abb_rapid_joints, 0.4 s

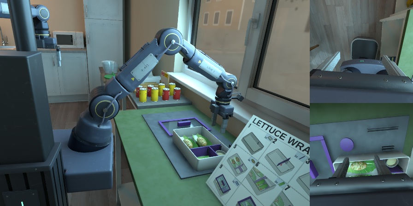R joints 82 26 -6 73 2 61 -5, 91 -717 108, 0 0 -100, -99 -13 0, 64. L joints -37 13 -2 91 -16 88 37, 368 82 344, 0 0 -100, 0 -100 0, 110. Torso joints 481. Base. Camera -677 -254 530, 92 -18 -35, -18 -98 5
T_ROB_R: MoveAbsJ [82.1,26.2,-6.1,73.4,1.8,60.5,-5.4], vmax, fine, tool0;
T_ROB_R: g_MoveTo 63.8;
T_ROB_L: MoveAbsJ [-36.8,12.7,-1.6,91.2,-15.9,88.1,37.5], vmax, fine, tool0;
T_ROB_L: g_MoveTo 110.0;
Set_torso [481.3];
Set_base [0.0,0.0,0.0];

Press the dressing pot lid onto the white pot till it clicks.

T_ROB_R: MoveAbsJ [76.3,31.5,-6.2,67.9,0.2,60.9,1.2], vmax, fine, tool0;
T_ROB_L: MoveAbsJ [-36.8,12.6,-1.6,91.2,-15.9,88.1,37.4], vmax, fine, tool0;
